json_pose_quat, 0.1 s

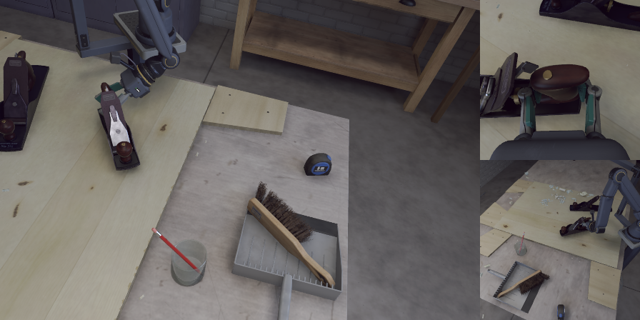R 329 -260 90, -14 -81 -57, -99 17 0, 49. Camera 1191 -491 820, -51 46 -72, 54 83 14
{"arm": {"position": [0.329, -0.260, 0.090], "rotation": [0.354, 0.571, -0.679, 0.296], "gripper": 0.049}}

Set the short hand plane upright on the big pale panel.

{"arm": {"position": [0.330, -0.260, 0.082], "rotation": [0.340, 0.565, -0.685, 0.309], "gripper": 0.038}}
